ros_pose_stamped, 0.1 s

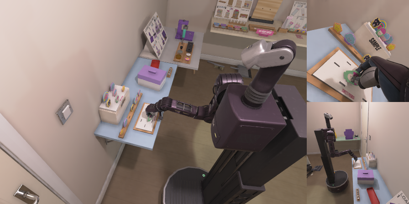R 401 -305 61, -4 -13 -99, 96 -28 -1, 0, tips 17 36 104, 19 47 106, 3 41 103, -9 36 47, -18 35 42. Base. Camera 357 442 1019, 3 -67 -74, -100 -9 4
pose: {position: {x: 0.4007, y: -0.3047, z: 0.0610}, orientation: {x: 0.798, y: 0.599, z: -0.059, w: 0.041}}
gripper: {position: 0.0000}
thumb: {thumb_x: 0.0172, thumb_y: 0.0355, thumb_z: 0.1037}
index: {index_x: 0.0193, index_y: 0.0468, index_z: 0.1060}
middle: {middle_x: 0.0031, middle_y: 0.0414, middle_z: 0.1034}
ring: {ring_x: -0.0086, ring_y: 0.0360, ring_z: 0.0467}
little: {little_x: -0.0183, little_y: 0.0353, little_z: 0.0424}
base: {forward: 0.0000, left: 0.0000, turn_left: 0.000}

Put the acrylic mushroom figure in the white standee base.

pose: {position: {x: 0.3983, y: -0.3057, z: 0.0587}, orientation: {x: 0.813, y: 0.578, z: -0.061, w: 0.044}}
thumb: {thumb_x: 0.0092, thumb_y: 0.0658, thumb_z: 0.0847}
index: {index_x: 0.0143, index_y: 0.0216, index_z: 0.0919}
middle: {middle_x: 0.0043, middle_y: 0.0321, middle_z: 0.0980}
ring: {ring_x: -0.0090, ring_y: 0.0355, ring_z: 0.0472}
little: {little_x: -0.0180, little_y: 0.0353, little_z: 0.0424}
base: {forward: 0.0000, left: -0.0002, turn_left: 0.000}
